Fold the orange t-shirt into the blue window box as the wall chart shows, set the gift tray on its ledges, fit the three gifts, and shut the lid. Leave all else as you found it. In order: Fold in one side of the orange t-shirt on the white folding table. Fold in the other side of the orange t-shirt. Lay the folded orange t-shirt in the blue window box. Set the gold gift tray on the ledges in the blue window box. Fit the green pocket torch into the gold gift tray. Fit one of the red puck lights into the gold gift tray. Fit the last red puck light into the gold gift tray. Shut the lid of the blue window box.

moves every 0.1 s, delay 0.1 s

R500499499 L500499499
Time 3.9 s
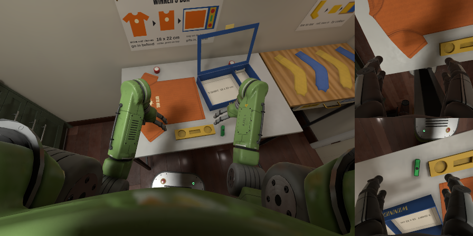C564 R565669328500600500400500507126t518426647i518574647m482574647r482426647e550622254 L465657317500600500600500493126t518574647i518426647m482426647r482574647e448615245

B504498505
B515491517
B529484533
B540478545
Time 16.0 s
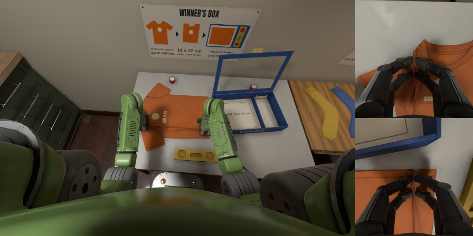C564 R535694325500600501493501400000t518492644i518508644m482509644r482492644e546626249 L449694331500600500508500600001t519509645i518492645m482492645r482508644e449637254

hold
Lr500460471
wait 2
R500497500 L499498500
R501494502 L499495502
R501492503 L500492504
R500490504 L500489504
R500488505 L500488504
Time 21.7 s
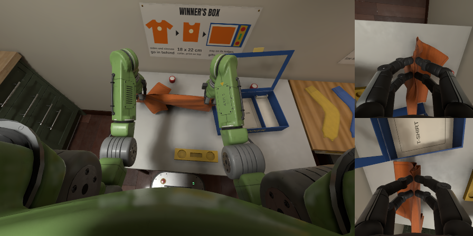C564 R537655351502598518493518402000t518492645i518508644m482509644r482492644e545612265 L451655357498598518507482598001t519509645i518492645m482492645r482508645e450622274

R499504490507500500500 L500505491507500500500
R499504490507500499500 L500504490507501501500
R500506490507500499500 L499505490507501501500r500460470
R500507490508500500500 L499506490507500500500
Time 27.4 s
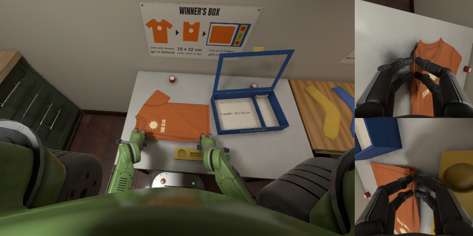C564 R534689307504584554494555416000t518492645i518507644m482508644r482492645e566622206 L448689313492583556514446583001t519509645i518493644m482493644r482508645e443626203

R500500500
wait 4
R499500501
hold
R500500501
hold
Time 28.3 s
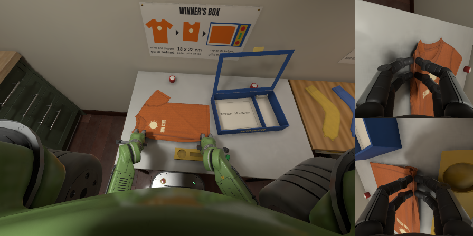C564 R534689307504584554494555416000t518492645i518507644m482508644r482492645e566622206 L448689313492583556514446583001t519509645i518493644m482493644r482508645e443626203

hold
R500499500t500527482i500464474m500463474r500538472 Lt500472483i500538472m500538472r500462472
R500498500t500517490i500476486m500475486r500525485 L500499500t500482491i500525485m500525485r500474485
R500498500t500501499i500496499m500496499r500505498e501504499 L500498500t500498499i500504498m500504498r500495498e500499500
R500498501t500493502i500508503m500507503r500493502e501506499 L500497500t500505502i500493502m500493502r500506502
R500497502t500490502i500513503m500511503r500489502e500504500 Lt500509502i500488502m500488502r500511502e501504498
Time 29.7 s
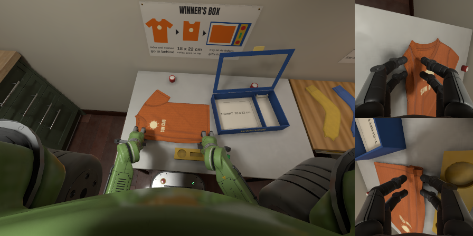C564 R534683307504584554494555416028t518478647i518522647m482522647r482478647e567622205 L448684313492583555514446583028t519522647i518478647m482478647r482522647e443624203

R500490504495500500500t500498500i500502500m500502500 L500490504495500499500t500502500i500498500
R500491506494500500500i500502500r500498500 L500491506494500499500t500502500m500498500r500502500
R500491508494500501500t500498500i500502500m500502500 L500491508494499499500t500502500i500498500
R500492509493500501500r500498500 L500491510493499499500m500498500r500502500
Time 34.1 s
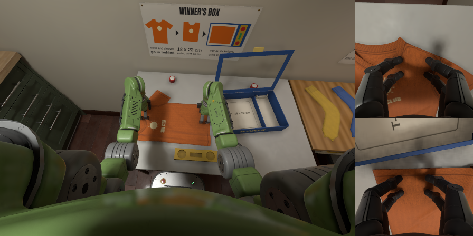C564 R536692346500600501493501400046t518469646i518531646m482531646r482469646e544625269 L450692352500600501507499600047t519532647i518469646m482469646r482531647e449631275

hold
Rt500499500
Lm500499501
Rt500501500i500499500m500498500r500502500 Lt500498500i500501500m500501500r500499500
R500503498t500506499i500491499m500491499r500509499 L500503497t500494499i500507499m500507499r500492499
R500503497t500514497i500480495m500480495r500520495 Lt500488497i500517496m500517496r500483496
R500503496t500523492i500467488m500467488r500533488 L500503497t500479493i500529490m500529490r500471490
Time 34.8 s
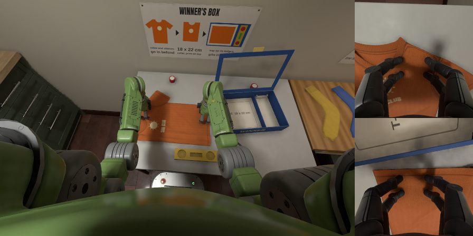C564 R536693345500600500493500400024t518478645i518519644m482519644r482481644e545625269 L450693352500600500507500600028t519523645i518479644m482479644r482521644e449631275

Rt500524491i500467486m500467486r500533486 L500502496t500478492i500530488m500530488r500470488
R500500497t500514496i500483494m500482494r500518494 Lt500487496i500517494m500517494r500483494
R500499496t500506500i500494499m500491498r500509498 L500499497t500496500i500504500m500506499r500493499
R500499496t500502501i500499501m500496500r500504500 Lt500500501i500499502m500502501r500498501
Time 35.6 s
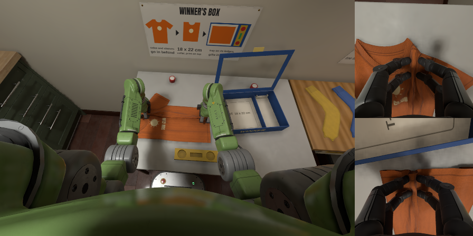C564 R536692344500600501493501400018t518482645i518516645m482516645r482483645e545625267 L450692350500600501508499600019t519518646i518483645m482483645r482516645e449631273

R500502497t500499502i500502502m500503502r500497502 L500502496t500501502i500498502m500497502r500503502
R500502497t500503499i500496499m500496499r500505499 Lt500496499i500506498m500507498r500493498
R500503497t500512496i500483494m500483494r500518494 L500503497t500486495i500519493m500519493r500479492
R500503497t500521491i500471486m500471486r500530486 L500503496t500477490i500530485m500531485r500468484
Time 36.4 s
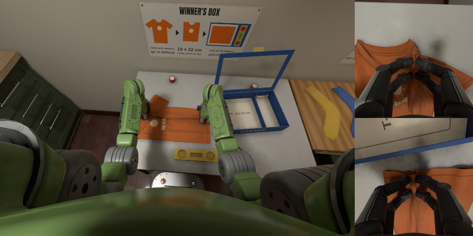C564 R536693342500600500493500400000t518491643i518507643m482508643r482492643e545625265 L450693348500600501508499600000t518509643i518493642m482492643r482508643e449631270

R500500497t500524485i500466476m500465476r500535476 L500501497t500476485i500533477m500535476r500465475
R500500497t500525485i500465475m500463475r500537475 L500501497t500475485i500534476m500536475r500463474
Rm500463474r500537474 L500501497t500474485
R500500497 L500501497
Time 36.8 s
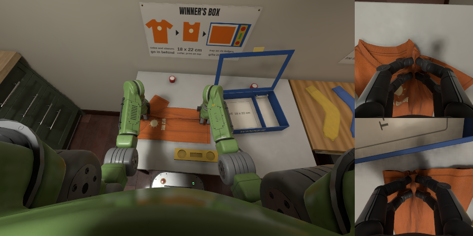C564 R536693341500600500493500400000t518491643i518507643m482508643r482491643e545625264 L449693347500600501507499600000t518509643i518494642m482492643r482508643e449632270

Rt500526484i500464474r500538473 L500500497
Lt500474484i500535475m500537474
L500501498
hold
hold
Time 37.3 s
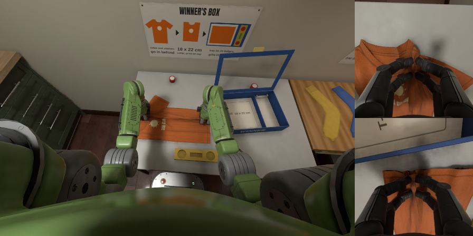C564 R536693340500600500493500400000t518491643i518507643m482508643r482491643e545626264 L449693347500600501507499600000t518509644i518493642m482492643r482508643e449632269

hold
R500497498 L500497498
R500493498 L500494496
R500491497 L500491496
R500490496 L500489496
R500490495 L500489495
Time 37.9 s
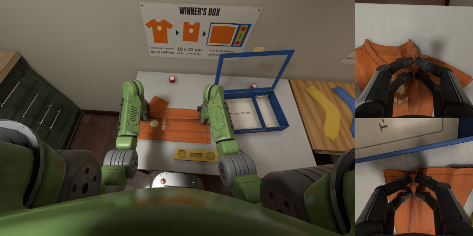C564 R536690339500600500493500400000t518491643i518507643m482508643r482492643e545625262 L450690345500600501507499600000t518509644i518493642m482492643r482508643e449631268

R499489494 L500490494
R499488494 L499489493
R500489493 L499488493
R500488492 L500488492499500500500
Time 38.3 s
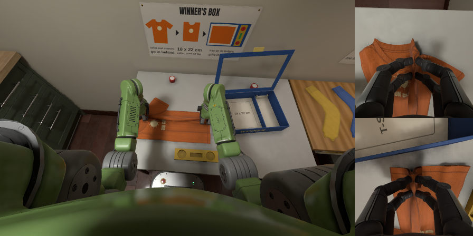C564 R536685337500600501493501400000t518491643i518507643m482508643r482492643e545624260 L449685343500600501507499600000t518509644i518493642m482492643r482508643e449630265

R499488489499500500500 L500487490
R499487488498500500500 L500487488499500500500
R500486487 L499487487498500500500
R500486486498500500500 L499486486
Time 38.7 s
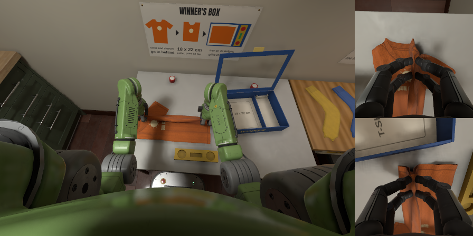C564 R535680333500600499493499400000t518491643i518507643m482508643r482492643e546622256 L449680339500600500507500600000t518509644i518493642m482492643r482508643e449628262

R499487486 L499486486498500500500
R499487486498500500500 L499487486498500501500
R499487485498500500500 L499487486498500501500
R499487486498500500500 L499487485498500500500
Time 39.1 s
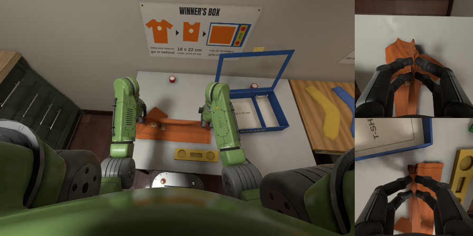C564 R535674327500600497492497400000t518491643i518507643m482508643r482492643e546619252 L449674333500600497507503600000t518509644i518493642m482492643r482508643e449626259

R499487485497500500500 L499487485497500500500
R499487485497500500500 L499487485497500500500
R499487485497500501500 L499487485497500500500
R499488485497500500500 L499488485497500500500
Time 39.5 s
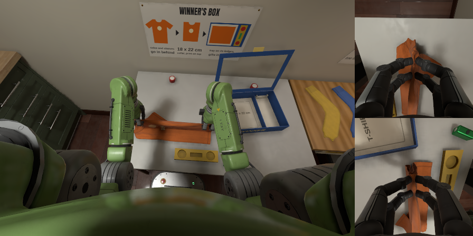C564 R534668321500600494492494400000t518491643i518507643m482508643r482492643e546616249 L448668327500600494507506600000t518509644i518493642m482492643r482508643e449622255

R499489486497500500500e500496497 L499489485497500500500e500485492
R499490486497499500500e501497495 L499490486497500501500e500490495
R499491486497500500500e501497494 L499491487497500501500
R499492486497500500500e501498495 L500492487497500500500e500496497
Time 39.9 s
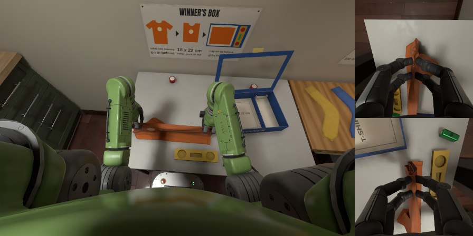C564 R534665315500599490493490401000t518491643i518507643m482508643r482492643e547616246 L448665321499599489507511599000t518509644i518493642m482492643r482508643e449619252

R500491488497500500500 L499491487497500500500
R499492488497500501500 L499493487
R499492487497500501500 L499492488498500500500
R499493487497500500500e501498495 L499493488497500500500
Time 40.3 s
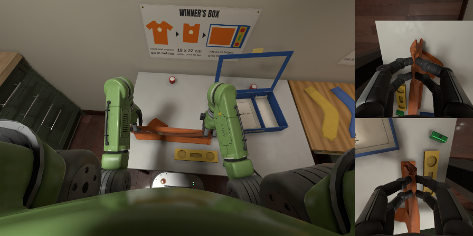C564 R533662309499599486493486401000t518491643i518507643m482508643r482492643e547614243 L447662315499599486507514599000t518509644i518493642m482492643r482508643e449616248

R500495489 L500494488497500500500r500463473
R500497494499500500500 L500497493
R500499497
R500500499499500500500
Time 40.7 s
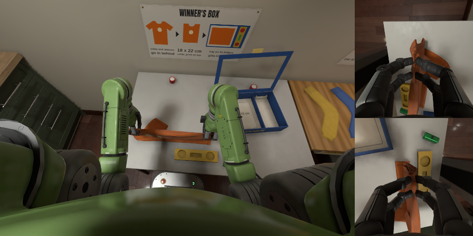C564 R533660306499599483493483402000t518491643i518507643m482508644r482492643e547614242 L447660312499599483507517598000t518509644i518493642m482492643r482508643e449614247

hold
L500499499
hold
R500499499
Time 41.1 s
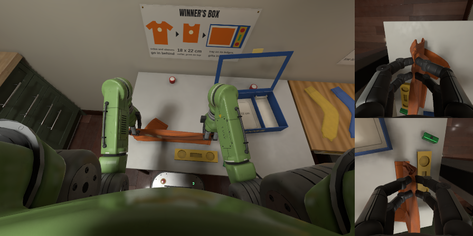C564 R533660306499598483493483402000t518491643i518507643m482508644r482492643e547613242 L447660312499599483507517598000t518509644i518493642m482492643r482508643e449614247

hold
hold
L500500498
hold
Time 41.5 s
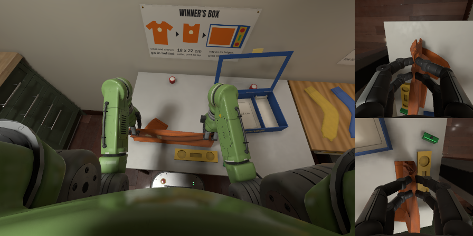C564 R533660306499598483493483402000t518491643i518507643m482508644r482492643e547613242 L447660312499599483507517598000t518509644i518493642m482492643r482508643e449614247

L500499499
hold
hold
hold
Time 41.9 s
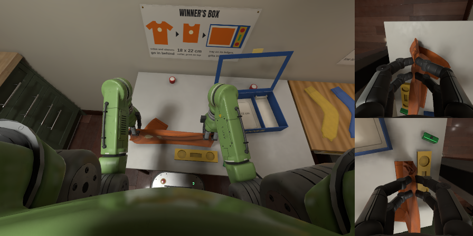C564 R533660306499598483493483402000t518491643i518507643m482508644r482492643e547613242 L447660311499599483507517598000t518509644i518493642m482492643r482508643e449614247

hold
hold
hold
hold
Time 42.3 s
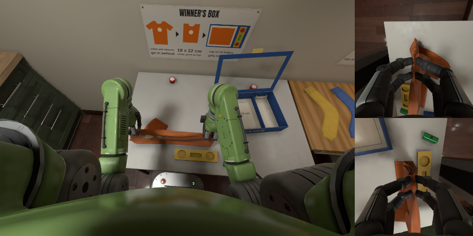C564 R533660306499598483493483402000t518491643i518507643m482508644r482492643e547613242 L447660311499599483507517598000t518509644i518493642m482492643r482508643e449614247

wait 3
R500499498 L500497498501500500500
R500498497501500500500 L500494496502500500500
R500498497502500500500 L500492495503500500500
R500497496 L500492494503500500500
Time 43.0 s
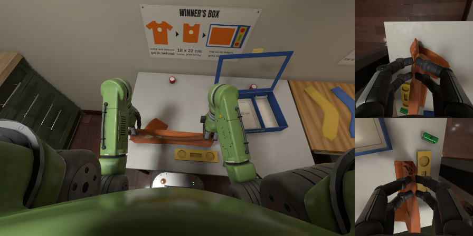C564 R533660305499599484493484402000t518491643i518507643m482508644r482492643e548614241 L447658310499599486507514599000t518509644i518493642m482492643r482508643e449613244

R500497496501500500500 L500491493504500500500
R500497497502500500500 L500490494504500500500
R500497497 L500491494503500500500
R500497497501500500500 L500491494503500499500
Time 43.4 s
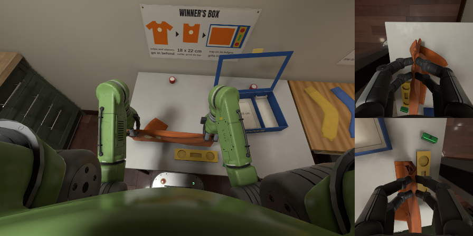C564 R533659304499599486493486401000t518491643i518507643m482508643r482492643e548614239 L447655309499600491507509599000t518509644i518493642m482492643r482508643e449613240

R500497497501500500500 L499492495503500499500
R500498497501500500500 L500494496502500500500
hold
L500499499
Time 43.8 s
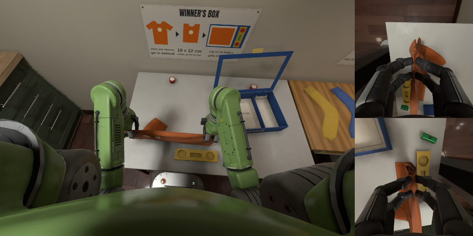C564 R533658303499599488493488401000t518491643i518507643m482508643r482492643e548614238 L447652307499600495507505600000t518509644i518493642m482492643r482508643e449613237

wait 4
R500499499
hold
hold
R500500499
hold
hold
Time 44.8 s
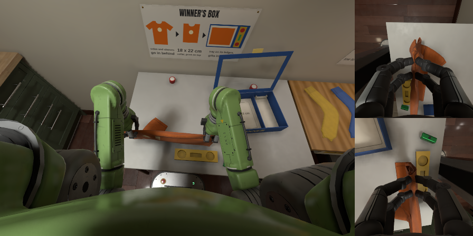C564 R533658303499599488493487401000t518491643i518507643m482508643r482492643e548614237 L447652307499600494507506600000t518509644i518493642m482492643r482508643e449613237

R500500500 L500501500
R500501501 L500504502
R500502502 L500505503
R501502502 L500504505499500500500
R501502503 L500504505
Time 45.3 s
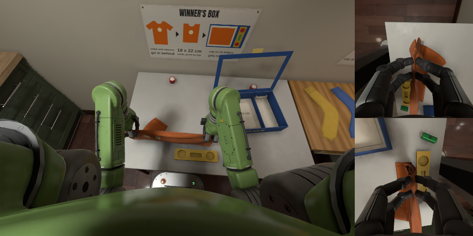C564 R533659304499599488493488401000t518491643i518507643m482508643r482492643e548614238 L447654308499600494507507600000t518509644i518493642m482492643r482508643e449614239

R500502504 L500504505499500500500
R500502504499500500500 L500503505
R500502504 L501503506499500500500
R501502505 L501503507
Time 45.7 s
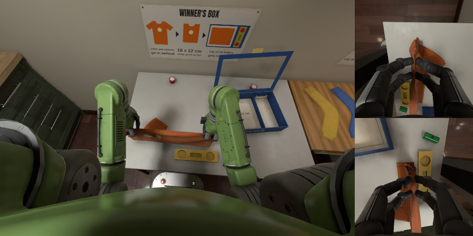C564 R533660306499599486493486401000t518491643i518507643m482508643r482492643e548615241 L447655311499600492507508599000t518509644i518493642m482492643r482508643e449614242

R501501506499500500500 L500503508499500500500
R500501507 L500503509
R500501509 L501502510499500500500
R501501509499500500500 L501502511498500500500
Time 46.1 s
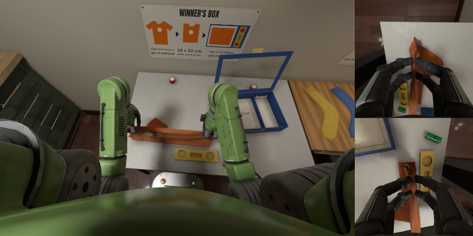C564 R533660309499599485493485401000t518491643i518507643m482508643r482492643e547615244 L447657315499600490507510599000t518509644i518493642m482492643r482508643e449615247

R501501510 L501502511
R501502510499500500500 L501502511499500500500
R501502509499500500500 L501503510498500500500
R501502509499500500500 L501503511498500501500
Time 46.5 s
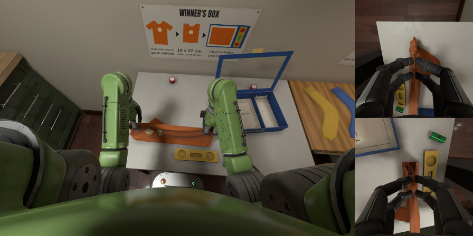C564 R534661313499599483493483402000t518491643i518507643m482508644r482492643e546614250 L448658320499599487507513599000t518509644i518493642m482492643r482508643e449614254

R501503509498500500500 L501504510498500501500
R501503509498500500500 L501505510498500500500
R501503509498500500500 L501505510498500500500
R501504509498500500500m500462473 L501505510497500500500
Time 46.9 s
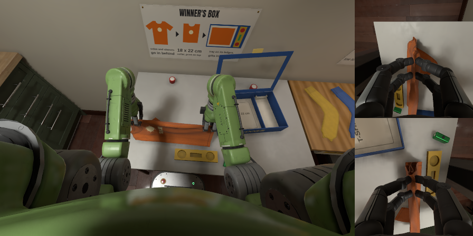C564 R534663318499598480493480402000t518491643i518507643m482508644r482492643e546614255 L448661324499599483507517598000t518509644i518493642m482492643r482508643e449614260

R501505509497500500500 L501506509496500500500
R501506508497500500500 L501507509497500500500
R501506508497500501500 L501507509497500500500
R501506507497500501500 L500507507497500500500
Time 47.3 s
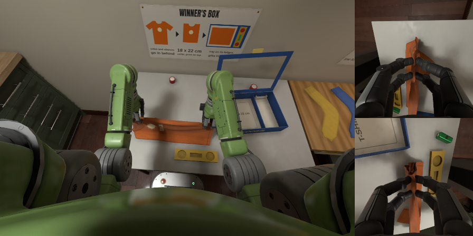C564 R535666322498597475493475403000t518491643i518507643m482508644r482492643e545613262 L448664329499597477507523597000t518509644i518493642m482492643r482508643e449613267

R501505506497500500500 L500507506497500500500
R500507505497500500500 L501508506496500501500
R500508506497500500500 L501509506496500501500
R501509506496500500500 L500510505496500500500
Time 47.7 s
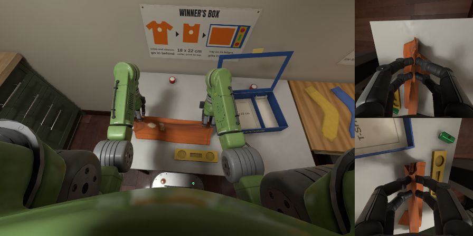C564 R535669325498595470493470405000t518491643i518507643m482508644r482492643e545614267 L449668332498596470507530595000t518509644i518493642m482492643r482507643e449614274

R501508505496500500500 L500510505496500500500
R500509505496500501500 L501510505496500500500
R500509504497500501500 L501510504496500500500
R501506502498500500500 L500506502497500500500
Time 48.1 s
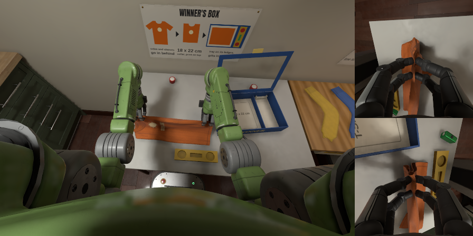C564 R535673327497593464494464407000t518491643i518507643m482508644r482492643e544614273 L449673334498593464507536593000t518509644i518493642m482492643r482507643e449614280

hold
hold
hold
hold
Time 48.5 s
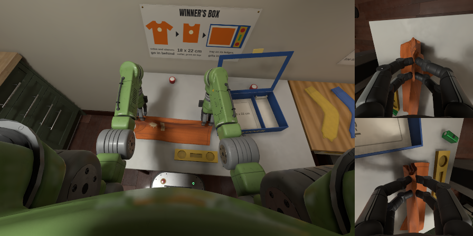C564 R535674327498593463493463407000t518491643i518507643m482508644r482492643e544614273 L449673334498593463507537593000t518509644i518493642m482492643r482507643e449614280

hold
hold
L500500499
hold
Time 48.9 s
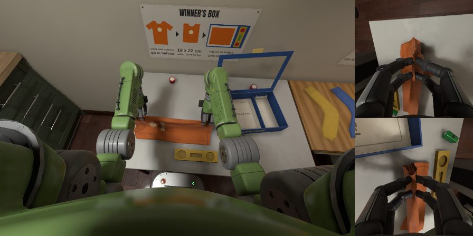C564 R535674328498593463493463407000t518491643i518507643m482508644r482492643e544614274 L449673335498593463507537593000t518509644i518493642m482492643r482507643e449614280

R500500499499500500500 L500501499499500501500
R500505499498500500500 L501505499498500501500
R501509501497500500500 L501508500497500500500
R501509502496500501500 L500509502497500500500
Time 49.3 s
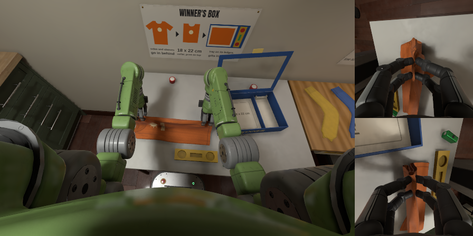C564 R535675328498592461493461408000t518491643i518507643m482508644r482492643e544615276 L449675335497592461506539592000t518509644i518493642m482492643r482507643e449615283

R500508502496500501500 L500509503497500500500
R500508502 L500507503497501500500
R500507503499500500500 L500506504
R501505505499500500500 L501505505499500500500
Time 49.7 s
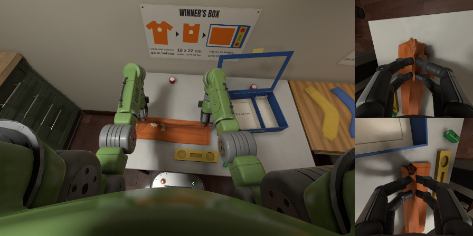C564 R535680329497590457494456410000t518491643i518507643m482508644r482492643e544616279 L449679336497590456507544590000t518509644i518493642m482492644r482507643e450616286

R501503508499500500500 L501504508
R501503510 L501504511
R501504512 L501504512500500500500
R501504511500500500500 L501504511
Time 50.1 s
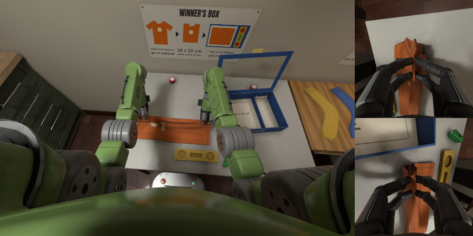C564 R535681333497589455494455411000t518491643i518507643m482508644r482492643e544616285 L449681340497589455507545589000t518509644i518493642m482492644r482507643e450617292

R501503510 L501503510
R501503509 L501503509
R501504509 L501504508
R501504508 L501504508
